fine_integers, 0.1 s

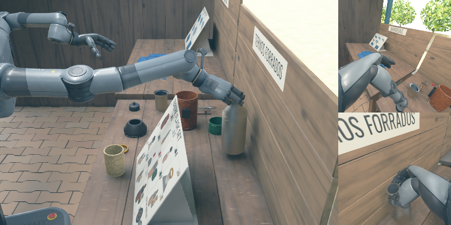R 879 -335 250, 73 21 -65, 27 -96 0, 35, tips 15 23 123, 26 73 125, 6 75 124, -13 41 58. L 514 240 294, 65 -48 -59, -67 -73 -14, 96, tips 17 13 122, 29 -106 124, 6 -107 125, -18 -107 121. Base. Camera 323 -1299 750, 27 85 -46, 95 -31 -1
87901,-33490,25039,-27264,-3747,-12538,3464,1548,2252,12325,2588,7274,12456,560,7457,12420,-1334,4075,5795,51376,24028,29386,24187,-10421,12984,9600,1684,1262,12196,2906,-10595,12350,560,-10686,12460,-1799,-10704,12098,0,0,0

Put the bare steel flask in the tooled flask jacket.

87075,-31373,30537,-26843,-4465,-12475,2008,2009,5215,11382,2391,5406,11957,560,6092,12018,-1320,4084,5766,51161,24105,29495,24178,-10428,13018,9600,1683,1261,12197,2905,-10594,12350,560,-10685,12460,-1800,-10705,12098,-2,-2,-2
